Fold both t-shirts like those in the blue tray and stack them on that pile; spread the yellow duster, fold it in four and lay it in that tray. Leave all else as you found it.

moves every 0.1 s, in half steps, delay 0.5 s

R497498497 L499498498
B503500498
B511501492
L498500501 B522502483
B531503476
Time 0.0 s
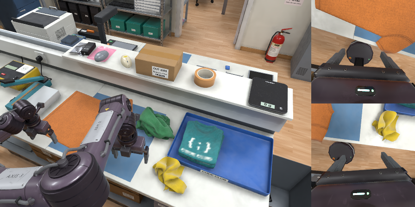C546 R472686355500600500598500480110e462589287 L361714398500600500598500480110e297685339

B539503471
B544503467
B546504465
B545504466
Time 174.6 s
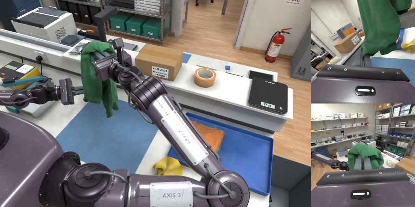C546 R448597404439509579579500561005e535622297 L423661432596508526517557419003e295625382

R522526479500498498500 L487460503528492513500
R524530479499498498500 L487458503528492513500
R524532479498498500500 L487460503528492513500
R523534481498496500500 L487458503528492513500
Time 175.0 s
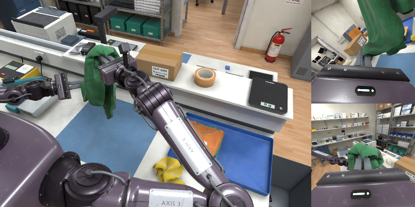C546 R452600401438509578578500563005e535622289 L420653433595507532517573434003e292622378

R521536481 L486458505528492513500
R521536483499498498500 L489458503528492513500
R519538484499496498500 L489460503527492515500
R516536486 L487460503527494515500
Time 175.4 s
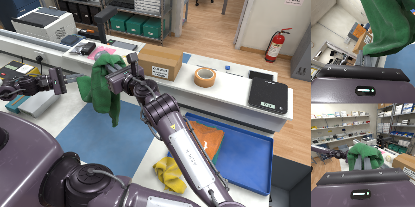C546 R457606397437510577577500564005e533620278 L418645434592509539512586451003e289619373

R512534486498498500500 L489460501526496513500
R509532490 L492462500526496513500
R504530493499498498500 L491462502526498513500
R501526496 L492464500526500513500
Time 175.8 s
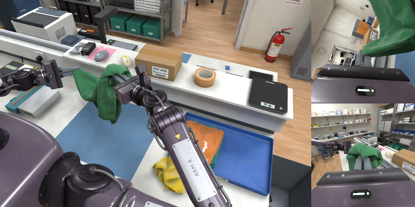C546 R462614394435512575576500565005e530616269 L415636436588510547505596471003e287617369

R499526498498498500500 L492462498526502513500
R497526497498496500500 L493462496528502513500
R494526499 L493462494527504515500
R492526498500498498500 L493462494527506517500
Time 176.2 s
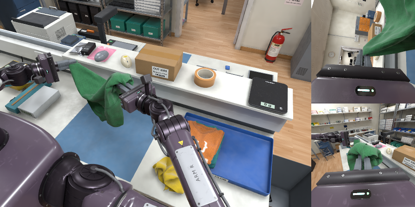C546 R465621392434513574575500567005e529614265 L413629436585509551496599488003e286616366

R492526498500498498500 L493462494527506517500
R490524499498498500500 L494462492527506517500
R490524499498498500500 L494464490526508519500e500506506
R490526499500496498500 L494466490526508519500e502508507
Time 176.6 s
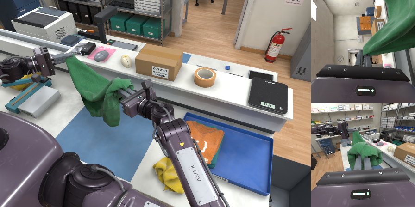C546 R465628391432514572573500568005e529614265 L412620437585508552484598511003e286615364

R488524499 L494466492526508519500
R488522499498498500500 L494468492524506519500
R488520499498498500500 L494470490523506516500
R488518499 L496472491521508516500
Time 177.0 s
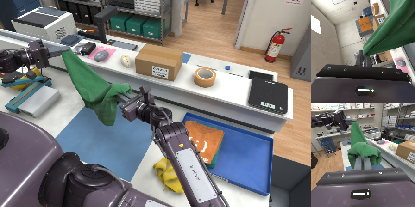C546 R463634392431515571572500570005e530616267 L410612436586509550472591531003e285615363

R490514499500498500500 L496474491517506515500
R490512499 L496478491515506512500
R490510499 L498484493514506510500
R492508500 L498486493510504509500
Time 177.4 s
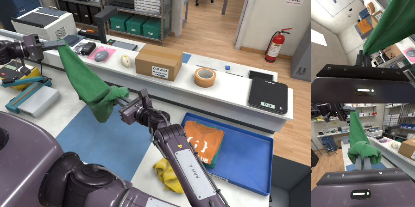C546 R461639392430516569570500571005e531618270 L409605434587513547462578549003e286616364

R494504499500498498500
L499496496502500500500
R500498498500500500500
hold
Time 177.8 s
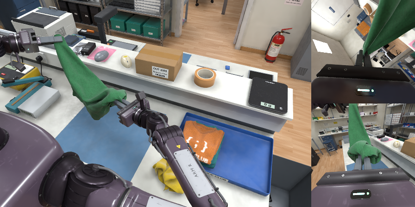C546 R458643393429516568569500572005e531621272 L409600433588516545457567561003e286616365

hold
hold
hold
L498498500
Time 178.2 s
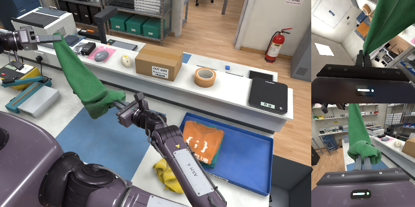C546 R457644393429517568569500573005e532622273 L408599433588517544456564563003e286615366

hold
hold
L499500496
hold
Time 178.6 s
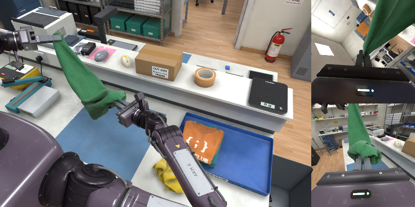C546 R457644393429517568569500572005e532622273 L408599432588517544456564563003e286615366

hold
hold
hold
hold
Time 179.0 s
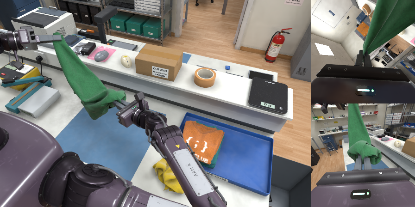C546 R457644393429517568569500572005e532622273 L408599433588517544456564563003e286615366

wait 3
R503504497 L494496499505504503500
R509508496 L487492501511508505500
R515512498499498498500 L481490503515510506500
R517514496 L478492505518514509500
R517516496498498500500 L476490506520516509500
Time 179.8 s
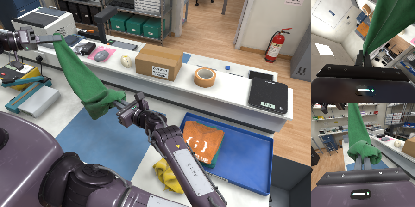C546 R457644393429517568569500572005e532622273 L408599433588517544456564563003e286616366

R519518499498498500500 L476488506522516510500
R521520499499498498500 L474488506522516510500
R521520497499498498500 L474490506522516512500
R519516497 L476492506520516509500
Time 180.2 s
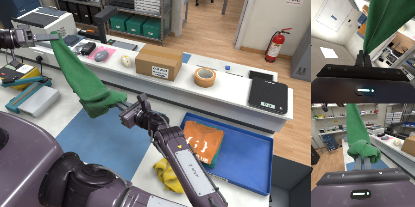C546 R459646393429518568569500573005e532621273 L406598433590517541457558570003e286616365

R517514496500498498500 L481492503516514508500
R515512498 L483492502514510508500
R511508499498498500500 L487492501511508505500
R505504497 L494496499
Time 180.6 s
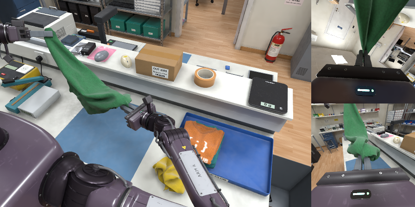C546 R464650393428520566568500574005e532621272 L400595436593518532463540584003e285616363

L497498497502502500500
hold
L499498498
hold
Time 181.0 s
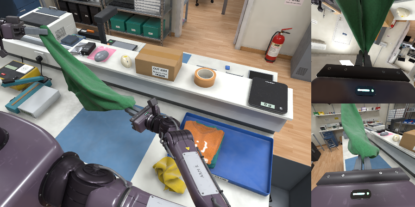C546 R468653393427520565567500575005e531621272 L396594437594521526469528591003e286615364

R500498498
hold
hold
R499498498
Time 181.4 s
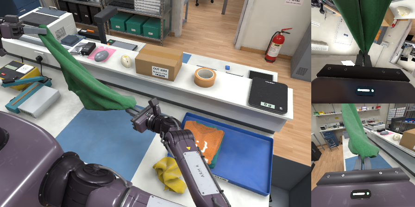C546 R468654393427521565566500575005e532622272 L395594437595521524471525592003e286615365

hold
hold
R500498498
hold
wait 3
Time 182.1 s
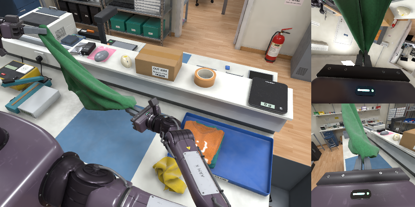C546 R468654393427521565566500575005e532622272 L395594437595521524471525592003e286615365

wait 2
R503502495503500503500
R508504494507498506500
R512506493508498508500
R515508491508498510500
R515510489510498511500
R518512488511498513500
R518512488511496513500
R519510488511496513500
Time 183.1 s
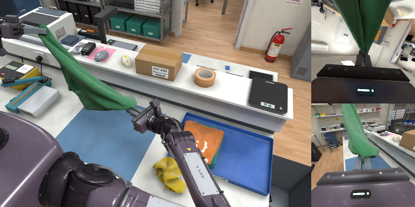C546 R469654393426518565566500575005e531622272 L395594437595521524471525592003e286615365

R518510488511496513500
R518510488511496513500
R517510490510498511500
R515510491510498511500
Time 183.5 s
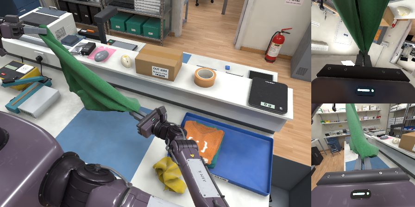C546 R473657391424507564565500576005e531623272 L395594437595521524471525592003e286615365

R511508490508498508500
R508506492505498505500
hold
R501500496501500502500
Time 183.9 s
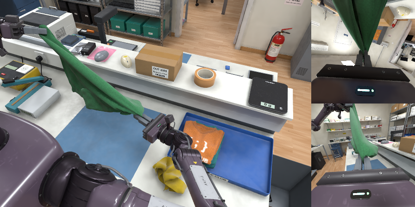C546 R477659389422495562562500578005e531626273 L395594437595521524471525592003e286615365

hold
hold
hold
hold
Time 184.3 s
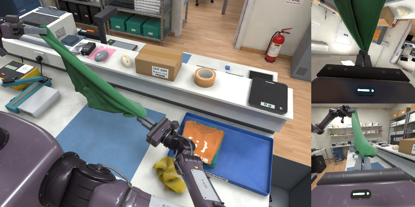C546 R479661388422487561561500579005e531629274 L395594437595521524471525592003e286615365

hold
hold
hold
hold
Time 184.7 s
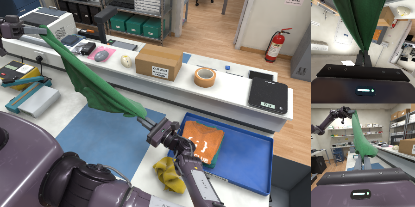C546 R479661388422486560561500579005e531629275 L395594437595521524471525592003e286615365

hold
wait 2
R494502500497500497515 L503498495504500501500
R489506503494500492514 L508496492505502503500
R484508504494500490500 L513494491507504504500
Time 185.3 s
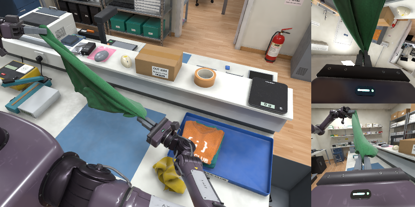C546 R479661388422486560561500579005e531629275 L395594437595521524471525592003e286615365

R482510506492500490525 L513494491507506504500
R486512505492500490500 L513496491507506504500
R491510502492500490529 L513496491508504502500
R495508497494500492500 L511496490506504501500
R502508492495500495536 L508496492505504503500
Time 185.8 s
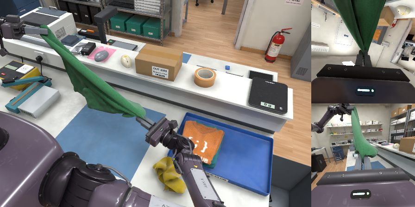C546 R478662389421490561561500579005e531629275 L396594437595521524471523593003e286615366

R507508489495500495500 L506496493505502503500
R511508490495500495513 L506498493503502503500
R511508488497500495500 L506498493504502501500
R510506486497500495500 L508496494504502501500
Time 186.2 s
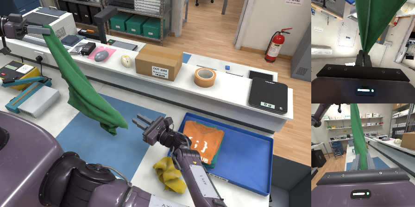C546 R475665390421500561561500579026e532628275 L400593435595523521475517595003e287615369

R508506486497500495500 L511498490505504503500
R506506483 L514496485505506503500
R505506481499500498500 L519498482505506503500
R505506479497500495500 L524498479508506502500
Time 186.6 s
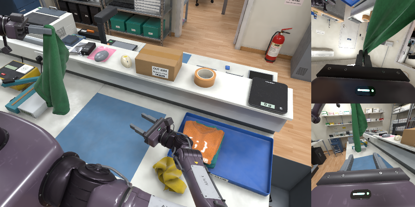C546 R477667389421505561561500579060e532626274 L401593434595524520476513596003e288615371

R506506477497500495500 L526498478508508502500
R504506476497502497500 L527498476507508504500
R504504478 L526496478507508504500
R503504480499500498500 L526496480506506501500
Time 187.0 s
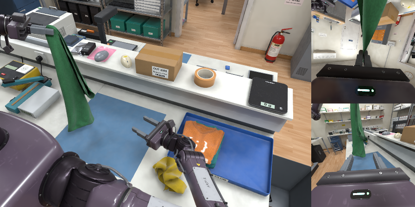C546 R479669386421508561561500579060e531624272 L404592433595525518479510597003e289615373

R502502484499500498500 L521498481504506501500
R502500486 L515498483504504501500
R500500492 L507498489504502501500
hold
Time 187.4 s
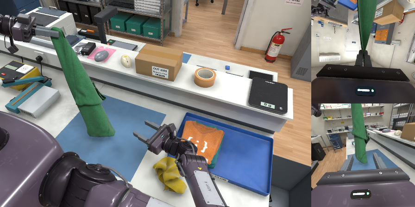C546 R480670381422512562562500578060e530620269 L410592428595527514485503599003e292614377

hold
hold
hold
hold
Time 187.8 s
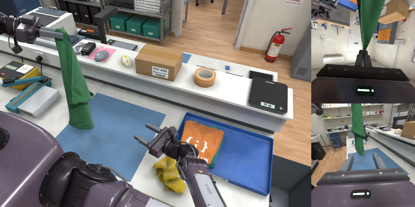C546 R481671378423514562562500578060e530617267 L415592425595528511488500599003e294614380

hold
R497498497
hold
hold
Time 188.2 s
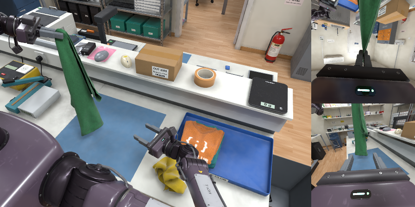C546 R481671378422514562562500578060e530617267 L415592425595528511488499599003e294614381

hold
hold
hold
hold
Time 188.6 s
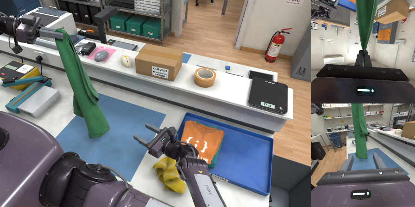C546 R481671378422513562562500578060e530617267 L415592425595528511488500599003e294614381

hold
hold
hold
hold
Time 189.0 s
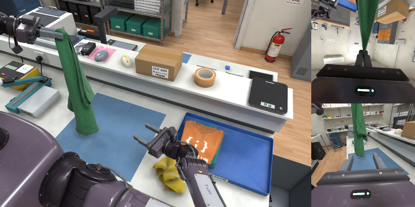C546 R481671378422514562562500578060e530617267 L415592425595528511488500599003e294614381

hold
hold
hold
hold
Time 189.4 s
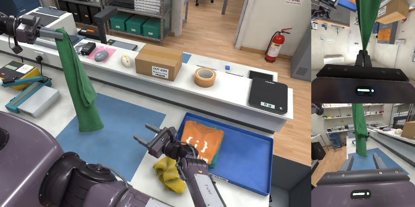C546 R481671378422514562562500578060e530617267 L415592425595528511488500599003e294614381

hold
hold
hold
hold
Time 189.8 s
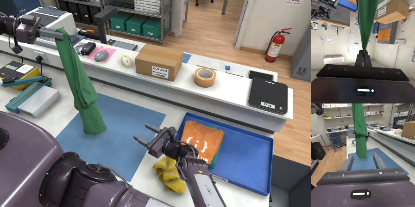C546 R481671378422514562562500578060e530617267 L415592425595528511488500599003e294614381

hold
hold
hold
hold
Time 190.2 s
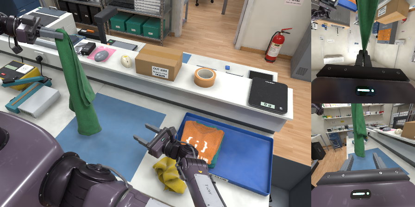C546 R481671378422514562562500578060e530617267 L415592425595528511488500599003e294614381

hold
hold
hold
hold
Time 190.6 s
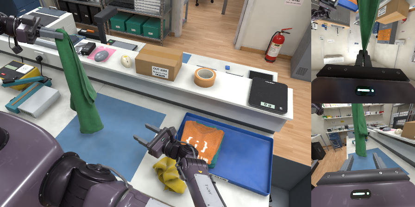C546 R481671378422514562562500578060e530617267 L415592425595528511488500599003e294614381

hold
hold
hold
hold
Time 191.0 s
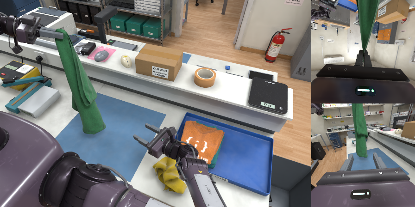C546 R481671378422514562562500578060e530617267 L415592425595528511488500599003e294614381

hold
hold
hold
hold
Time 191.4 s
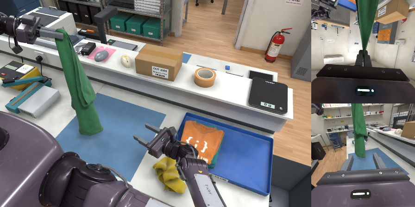C546 R481671378422514562562500578060e530617267 L415592425595528511488500599003e294614381

hold
hold
hold
hold
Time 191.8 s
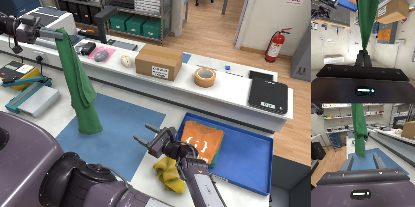C546 R481671378422514562562500578060e530617267 L415592425595528511488500599003e294614381

hold
hold
hold
hold
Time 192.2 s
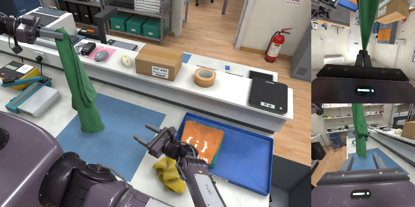C546 R481671378422514562562500578060e530617267 L415592425595528511488500599003e294614381

hold
hold
hold
hold
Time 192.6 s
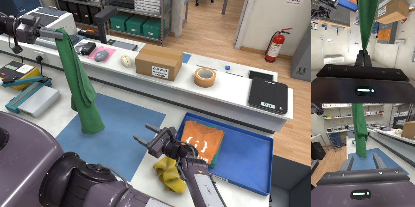C546 R481671378422514562562500578060e530617267 L415592425595528511488500599003e294614381

hold
hold
hold
hold
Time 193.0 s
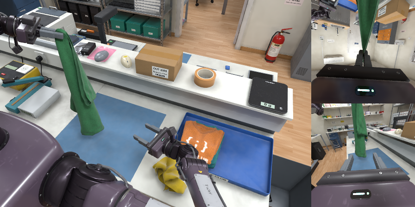C546 R481671378422514562562500578060e530617267 L415592425595528511488500599003e294614381

hold
hold
hold
hold
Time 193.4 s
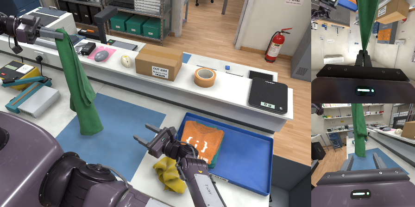C546 R481671378422514562562500578060e530617267 L415592425595528511488500599003e294614381

hold
hold
hold
hold
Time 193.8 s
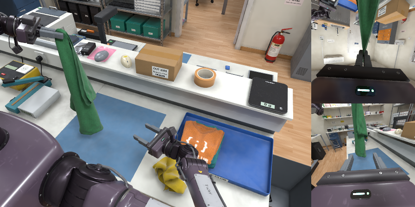C546 R481671378422514562562500578060e530617267 L415592425595528511488500599003e294614381

hold
hold
hold
hold
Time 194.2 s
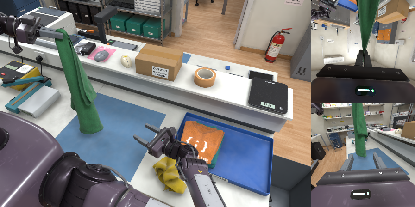C546 R481671378422514562562500578060e530617267 L415592425595528511488500599003e294614381

hold
hold
hold
hold
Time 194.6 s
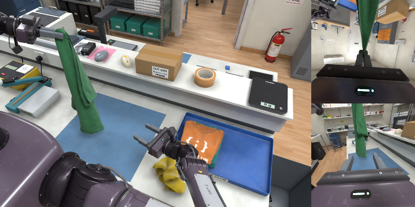C546 R481671378422514562562500578060e530617267 L415592425595528511488500599003e294614381

hold
hold
hold
hold
hold
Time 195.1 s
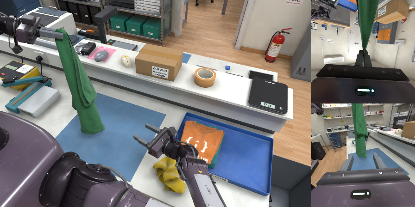C546 R481671378422514562562500578060e530617267 L415592425595528511488500599003e294614381

hold
hold
hold
hold
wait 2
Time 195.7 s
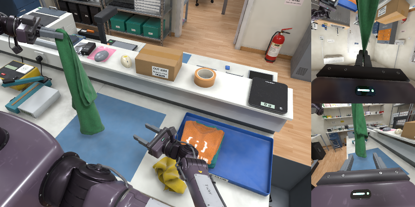C546 R481671378422514562562500578060e530617267 L415592425595528511488500599003e294614381

hold
hold
hold
hold
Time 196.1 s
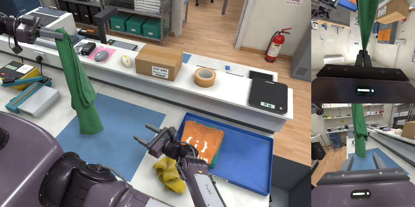C546 R481671378422514562562500578060e530617267 L415592425595528511488500599003e294614381

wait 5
R481496501500506500497
R461494508501512502494
R445492513503516503500
R438492515505520503491
R431492517505522503500
R427490520505524503496
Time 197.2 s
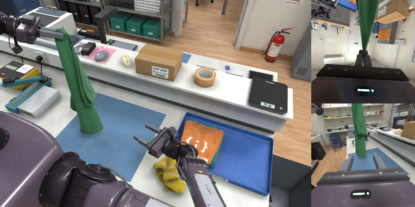C546 R481671378422514562562500578060e530617267 L415592425595528511488500599003e294614381

R427490520505526503500
R427490520503526503497
R429490519503524503500e501570544
R433492518503524503500
